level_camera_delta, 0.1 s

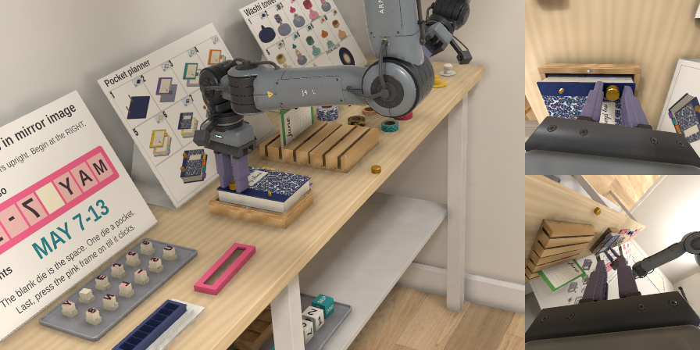R 265 598 1730, -59 41 -70, 49 -50 -71, 20. L -118 703 1462, 0 100 1, -76 0 65, 31. Base. Camera 770, -4 43 90, 100 9 0

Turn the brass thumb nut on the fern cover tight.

R500500500 L500500500500443500500 B500500500
